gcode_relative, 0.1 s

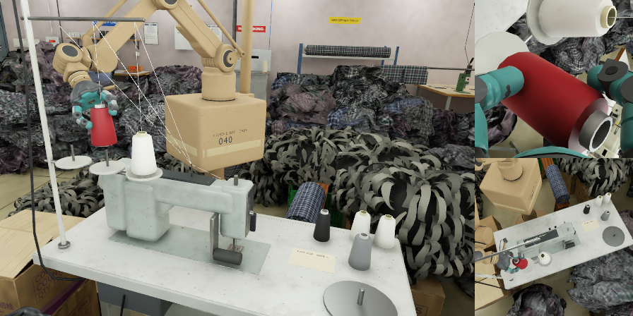R 302 -590 1233, 66 20 -72, 71 -49 51, 63, tips 0 -40 119, 37 21 119, -38 22 119. Camera 1302 -860 1458, -75 58 -33, 60 80 3

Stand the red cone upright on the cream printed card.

G91 G1 X-20.5 Y5.7 Z1.8 A-0.1 B0.5 C0.4 S47.8
M100 (index) -0.9 0.1 -0.4
